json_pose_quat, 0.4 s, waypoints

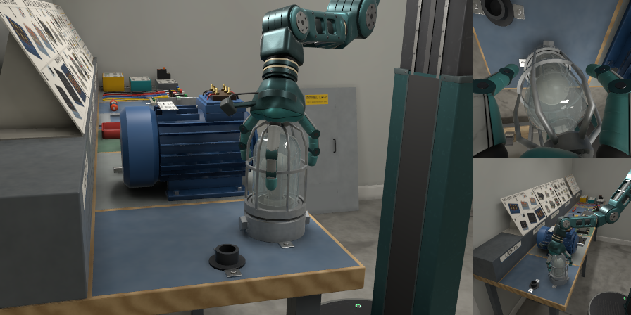R 500 240 131, -8 -14 -99, -57 -80 16, 121, tips 0 -69 153, 60 35 152, -59 34 153. Base. Camera 931 1007 387, -40 -88 -27, -91 41 2
{"arm": {"position": [0.500, 0.240, 0.131], "rotation": [0.079, 0.949, -0.303, -0.019], "gripper": 0.121, "thumb": [0.000, -0.069, 0.153], "index": [0.060, 0.035, 0.152], "middle": [-0.059, 0.034, 0.153]}, "base": [0.000, 0.000, 0.000]}

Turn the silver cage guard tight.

{"arm": {"position": [0.499, 0.239, 0.131], "rotation": [0.085, 0.989, 0.122, 0.016], "gripper": 0.122, "middle": [-0.060, 0.034, 0.153]}}
